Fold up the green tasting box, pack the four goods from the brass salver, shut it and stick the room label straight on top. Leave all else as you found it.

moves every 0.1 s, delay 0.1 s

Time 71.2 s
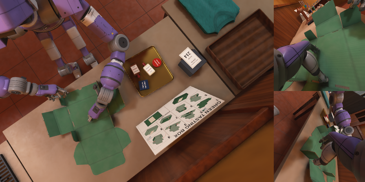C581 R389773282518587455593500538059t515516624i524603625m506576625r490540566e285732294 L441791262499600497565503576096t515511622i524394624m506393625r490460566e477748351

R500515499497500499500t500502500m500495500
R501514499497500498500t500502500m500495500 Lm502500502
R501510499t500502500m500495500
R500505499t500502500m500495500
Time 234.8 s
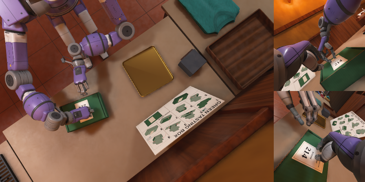C581 R429770261500600499594501533018t515530624i524564626m506563625r490540566e355732299 L433756289521572434487569571021t515471624i524436625m506435625r490460566e487748373

R500507502 L530489520e527491523
R500504500 L515495509
R499502500
R499498500t501501500m501501500 L500501499
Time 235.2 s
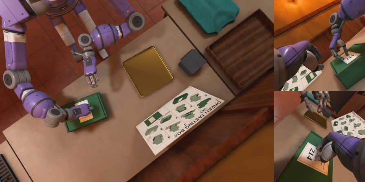C581 R428772264500600500594500533018t515530624i523563626m506563625r490540566e352733300 L445751298521572433487570571021t515471624i524436625m506435625r490460566e499744382

R498494505i500500499
R495492513
R492497519
R492503520
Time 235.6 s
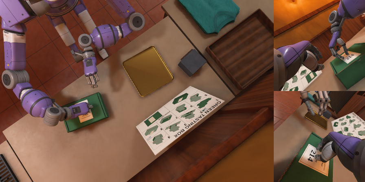C581 R427770267500600500594500533018t515531624i523563625m507564625r490540566e350733301 L445751298521572434487569571021t515471624i524436625m506435625r490460566e499745382

R494506516i500500501
R496509508
R499507502
R500504500
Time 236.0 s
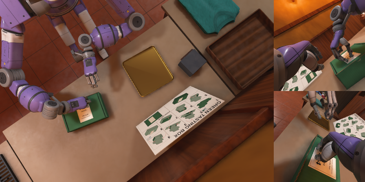C581 R425772273500600500594500533018t515531624i523563626m507564625r490540566e344735303 L445751298522572434487569571021t515471624i524436625m506435625r490460566e499745382

R500501500m499500500
R500497500t499500500
R497494499
R492493497
R488496496
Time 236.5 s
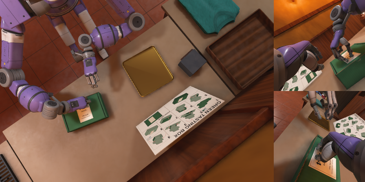C581 R424771273500600500594500533018t515530624i523563626m506564625r490540566e344735303 L445751298522572434487569571021t515471624i524436625m506435625r490460566e499745382

R487502496
R489506497
R494508498
R498507499
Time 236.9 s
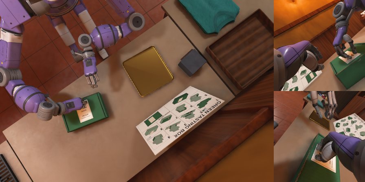C581 R419771272500600500594500533018t515530624i523563626m506564625r490540566e340734304 L445751298521572434487569571021t515471624i524436625m506435625r490460566e499745382

hold
R501503497
R502503494t501500500
R503503493
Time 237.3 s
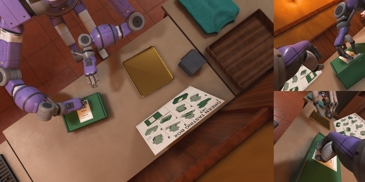C581 R419772271500600500594500533018t515531624i524563626m506564625r490540566e340735304 L445751298522572434487570571021t515471624i524436625m506435625r490460566e499745382

Rt499499500m501500500
Ri500501499
R500503499t498499500
Rm500500501
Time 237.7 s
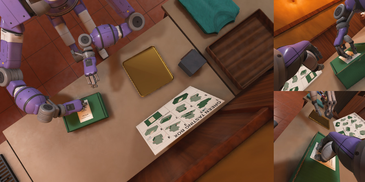C581 R419772270500600500594500533017t517531624i523563625m507563625r490540566e342735304 L445751298522572434487569571021t515471624i524436625m506435625r490460566e499745382

R502502495i500500501
R505502487t497499501
R507502481
R507503478
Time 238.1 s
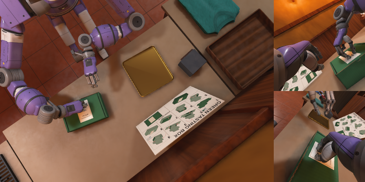C581 R420772267500600500594500533017t516531624i523563626m507562625r490540566e344734303 L445751298522572434487570571021t515471624i524436625m506435625r490460566e499745382

R508503478t497498500
R508503479
R508503479m499501501
R509503479m499502501
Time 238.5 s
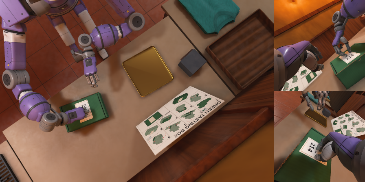C581 R423772258500600500594500533017t516531625i523563626m507562625r490540566e353732300 L445751298522572434487570571021t515471624i524436625m506435625r490460566e499745382

R512504485
R516504496
R515504505
R512504512t498502499m501503500
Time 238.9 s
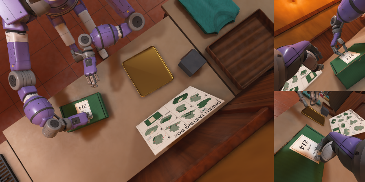C581 R428771253500600500594500533021t515527625i523563626m506562625r490540566e362729298 L445751298522572434487570571021t515471624i524436625m506435625r490460566e499745382

R506505516t499504499
R498505519e481507504
R493504522t502504500
R491504523t503503500
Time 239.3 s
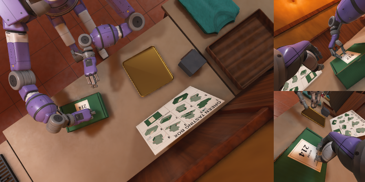C581 R431772258500600499594500533020t511529624i523563626m506565625r490540566e359732299 L445751298521572434487569571021t515471624i524436625m506435625r490460566e499744382

R492504522t504502500m500500501
R492504521i501501500
R491504522t503500500
R491503522t502499500
